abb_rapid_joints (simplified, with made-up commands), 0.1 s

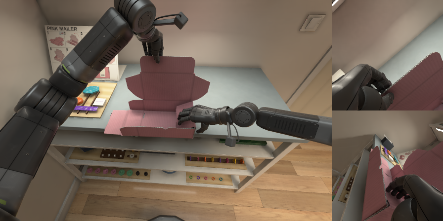R joints 80 51 -101 105 102 -18 -37, 468 -82 911, 23 28 -93, 27 90 33, 70, tips 15 5 124, 21 90 125, 4 91 125, -12 90 122, -27 91 109. L joints 82 16 -51 85 42 -96 43, 592 55 1141, 9 -1 -100, -99 12 -10, 0, tips 18 -46 120, 23 -57 125, 5 -56 124, -12 -55 122, -28 -65 108. Torso joints 317. Base. Head 2 45. Camera 85 3 1409, 69 3 -73, 4 -100 0
T_ROB_R: MoveAbsJ [80.3,51.0,-100.7,105.4,101.9,-18.2,-37.2], v10, fine, tool0;
T_ROB_R: g_MoveTo 70.4;
T_ROB_R: Set_thumb [15.0,5.1,124.3];
T_ROB_R: Set_index [21.1,90.3,125.2];
T_ROB_R: Set_middle [3.5,90.8,125.0];
T_ROB_R: Set_ring [-12.0,89.7,121.7];
T_ROB_R: Set_little [-27.4,90.6,108.7];
T_ROB_L: MoveAbsJ [82.1,15.8,-51.3,85.2,41.9,-95.6,42.8], v10, fine, tool0;
T_ROB_L: g_MoveTo 0.0;
T_ROB_L: Set_thumb [18.1,-45.8,120.4];
T_ROB_L: Set_index [23.2,-57.4,124.6];
T_ROB_L: Set_middle [4.6,-56.4,124.0];
T_ROB_L: Set_ring [-12.1,-55.1,121.7];
T_ROB_L: Set_little [-27.6,-65.4,108.5];
Set_torso [317.1];
Set_base [0.0,0.0,0.0];
Set_head [2.1,45.0];

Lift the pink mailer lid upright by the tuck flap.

T_ROB_R: MoveAbsJ [74.1,49.2,-90.8,98.6,117.9,-30.2,-56.1], v400, fine, tool0;
T_ROB_R: g_MoveTo 61.2;
T_ROB_R: Set_thumb [14.9,11.4,124.3];
T_ROB_R: Set_index [21.1,86.1,125.3];
T_ROB_R: Set_middle [3.7,88.8,125.0];
T_ROB_R: Set_ring [-12.0,85.3,121.7];
T_ROB_R: Set_little [-27.3,86.8,109.5];
T_ROB_L: MoveAbsJ [81.8,15.7,-51.5,85.0,42.0,-95.5,42.8], v30, fine, tool0;
T_ROB_L: Set_thumb [20.4,-74.2,102.7];
T_ROB_L: Set_index [19.6,-35.8,114.4];
T_ROB_L: Set_middle [4.3,-49.0,120.8];
T_ROB_L: Set_ring [-11.8,-49.9,120.1];
T_ROB_L: Set_little [-27.6,-65.5,108.5];
Set_base [-0.1,0.0,0.0];
Set_head [1.9,44.9];
